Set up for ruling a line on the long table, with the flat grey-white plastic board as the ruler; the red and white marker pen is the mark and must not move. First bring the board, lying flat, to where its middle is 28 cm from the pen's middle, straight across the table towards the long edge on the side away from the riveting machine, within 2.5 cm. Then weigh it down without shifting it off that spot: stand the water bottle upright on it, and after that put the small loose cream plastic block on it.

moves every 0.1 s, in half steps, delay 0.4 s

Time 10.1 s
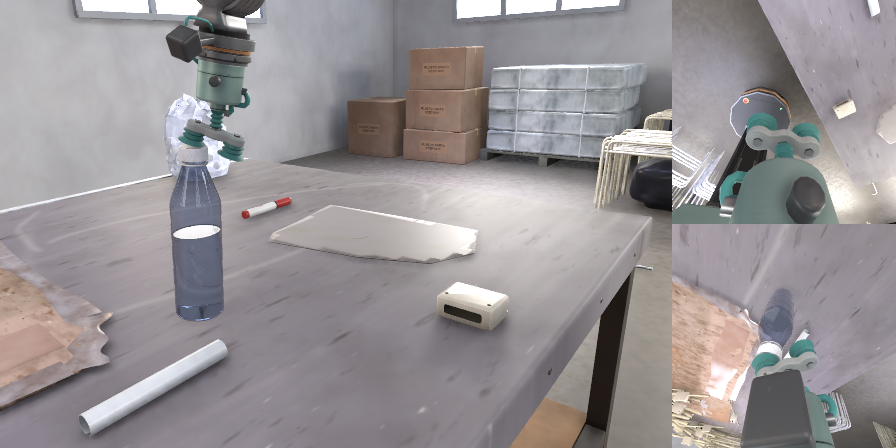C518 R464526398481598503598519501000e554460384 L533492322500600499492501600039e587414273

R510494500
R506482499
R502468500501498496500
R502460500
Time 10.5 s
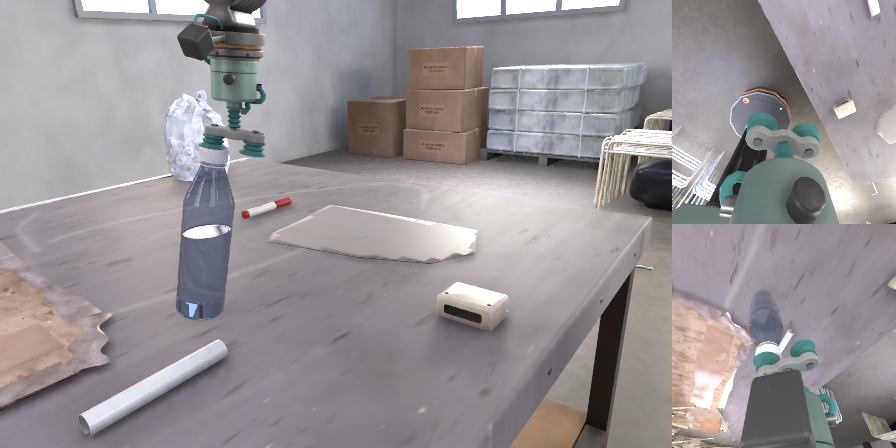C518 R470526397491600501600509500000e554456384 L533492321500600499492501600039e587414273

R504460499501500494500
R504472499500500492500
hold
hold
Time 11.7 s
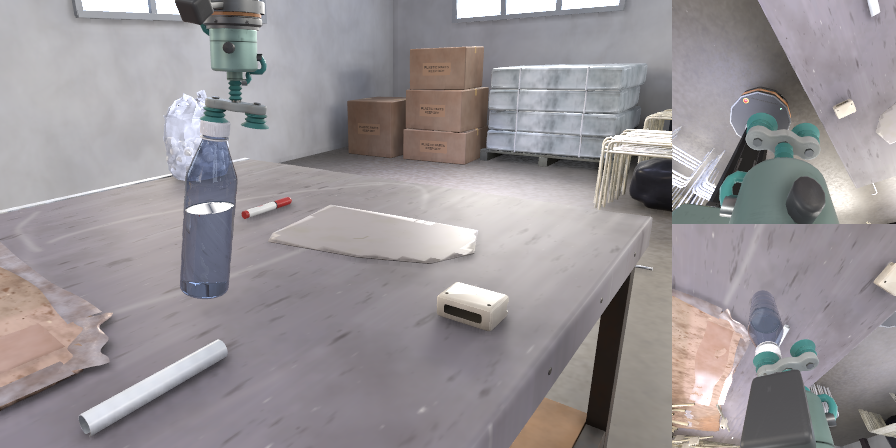C518 R471518397493600501600507501000e555452383 L533492322500600499492501600039e587414273

R513498516500498492500
R525498532500498490500
R537498552500500488500
R548496568500500488500
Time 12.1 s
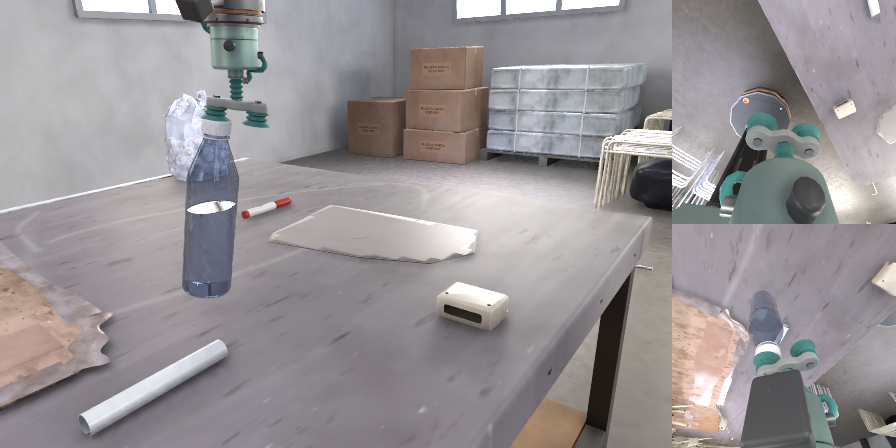C518 R471518396494600501600506500000e555452383 L533492322500600499492501600039e587414273

R557494583500500488500
R562492588500500488500
R563492592499500486500
R563492592499498484500
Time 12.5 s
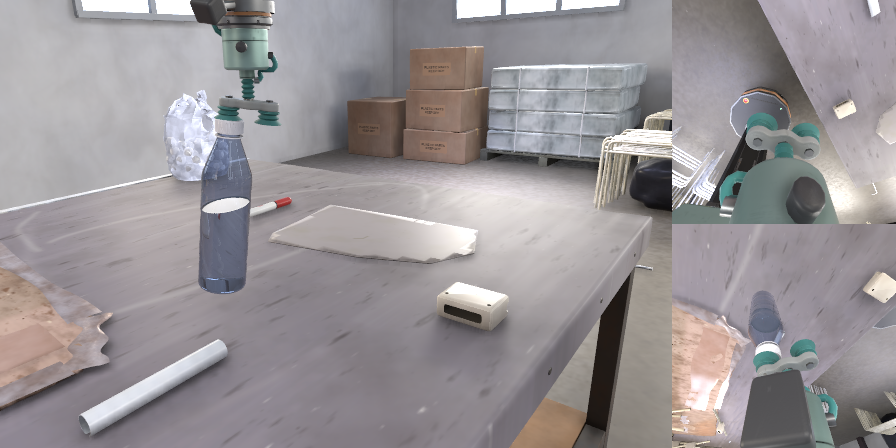C518 R475518403497600501600503501000e556449387 L533492321500600499492500600039e587414273

R561492592499498486500
R561492592499500486500
R562494590499500486500
R560494590499500486500
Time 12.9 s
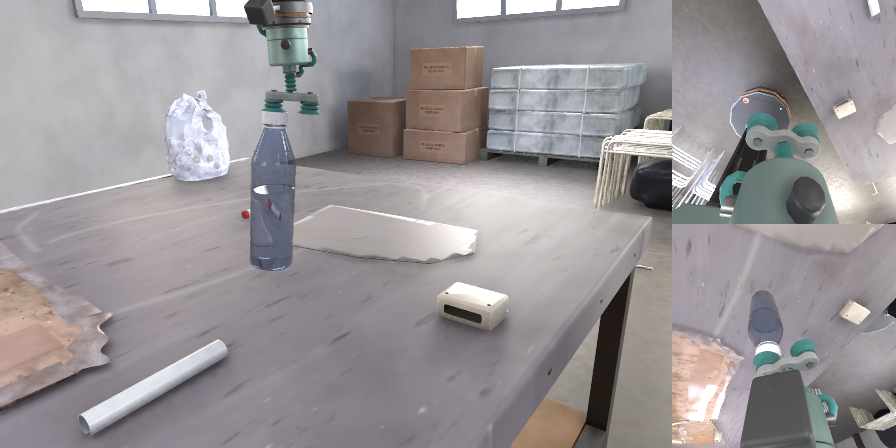C518 R488517421503600500600497500000e561442397 L533492322500600499492501600039e587414273

R561496592500500488500
R560498590500498488500
R557502585500498490500
R551508576
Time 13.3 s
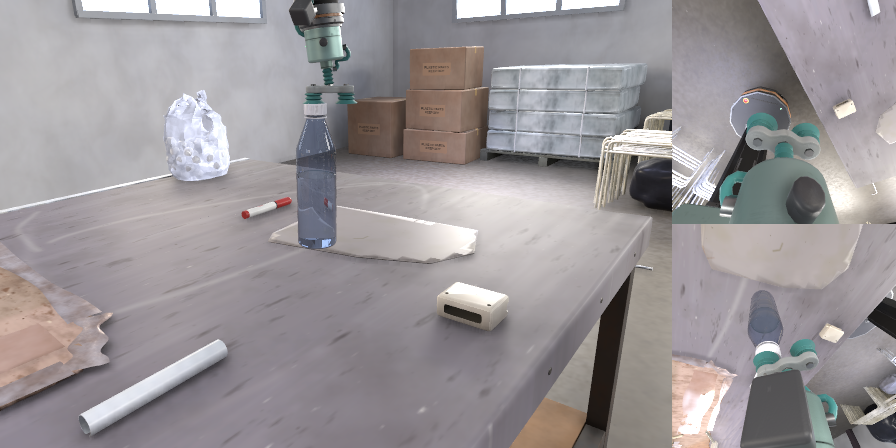C518 R500517441509600498600491501000e566440407 L533492322500600499492501600039e587414273

R539514556
R527520535
R513522516
R505520503501500494500
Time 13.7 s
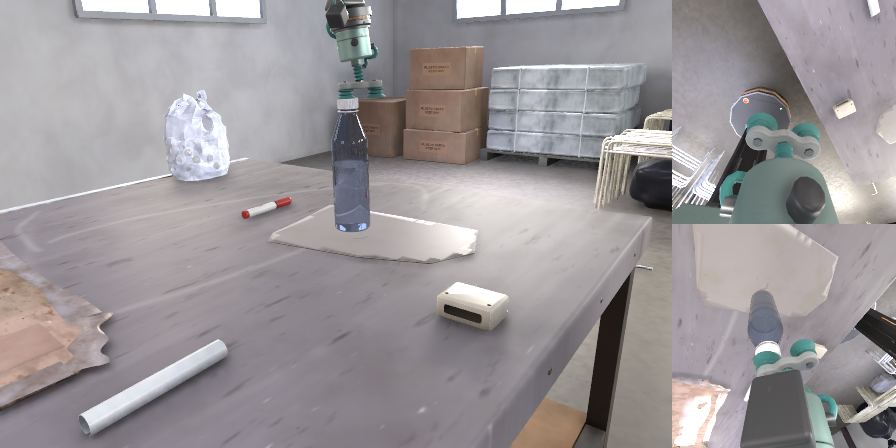C518 R513517461514599497599486501000e570442416 L533492322500600499492501600039e587414273

R502510498
R502504498500500500530
hold
hold
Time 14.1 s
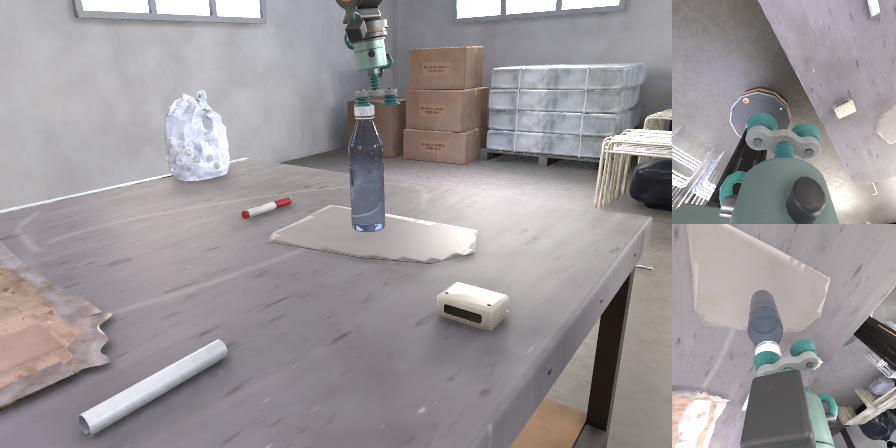C518 R519522470514599498599486501000e573445421 L533492322500600499492501600039e587414273

hold
hold
hold
hold
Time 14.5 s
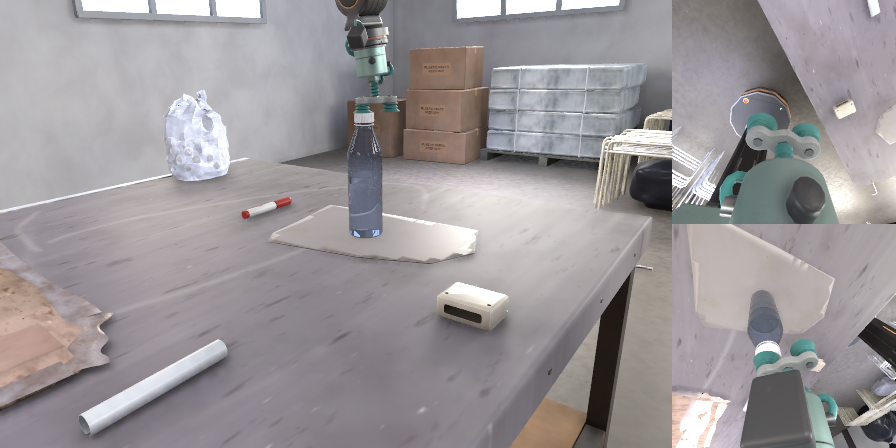C518 R519524470512599497599488501040e573445422 L533492322500600499492501600039e587414273

hold
hold
hold
R498500500
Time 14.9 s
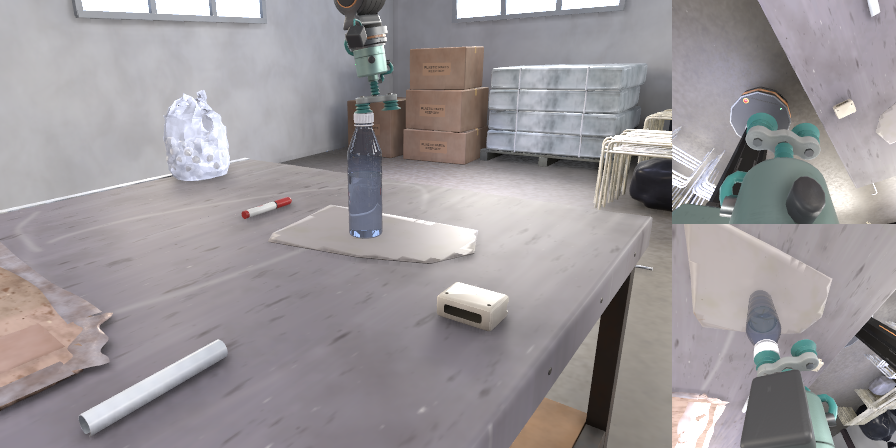C518 R519523470514599498599486501040e572446421 L533492322500600499492501600039e587414273

R496500501
hold
hold
R500486498
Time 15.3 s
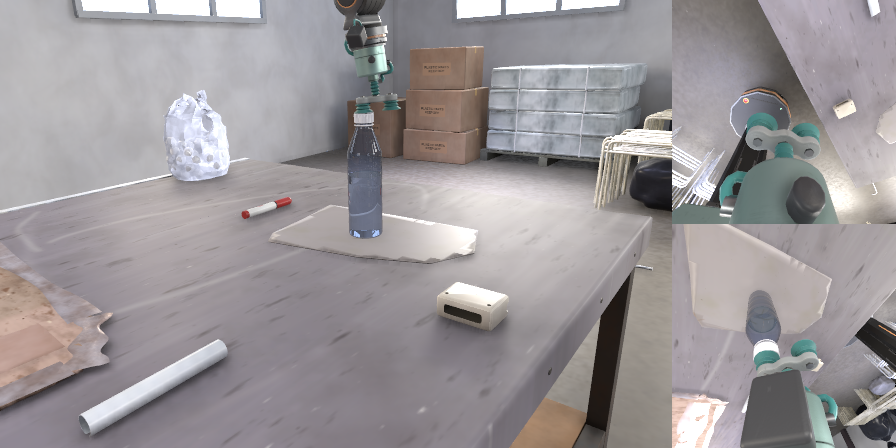C518 R519523470514599498599486501040e572446421 L533492322500600499492501600039e587414273

R501472496
R508464478
R516466456500500502500
R525482428501500504500
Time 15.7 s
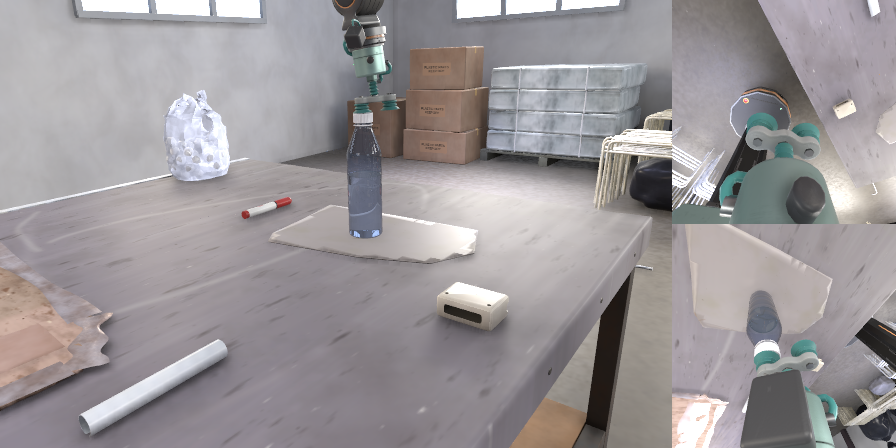C518 R518523470514599498599486501040e572447421 L533492322500600499492501600039e587414273

R533502408501500504500e514416446
R537518399501500504500
R536526399501500504500
R534534402501500504500
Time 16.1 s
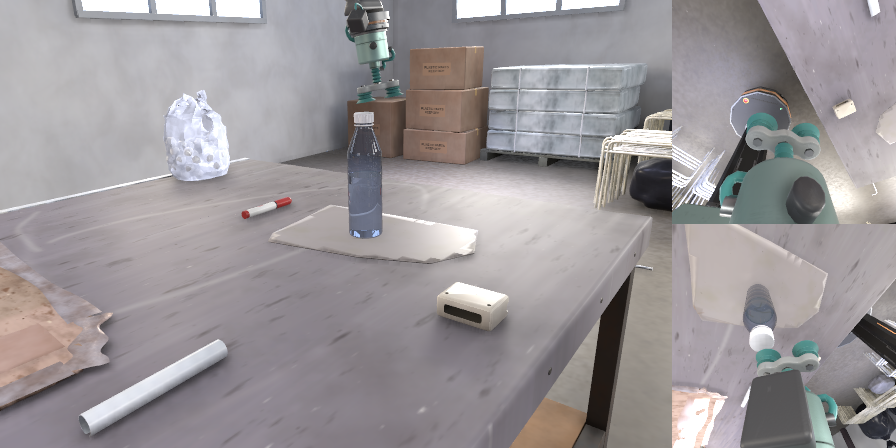C518 R520517465514599498599486501040e574437418 L533492322500600499492501600039e587414273

R534538404499500504500
R535542406499500504500
R535546406501500504500
R533550408501500504500
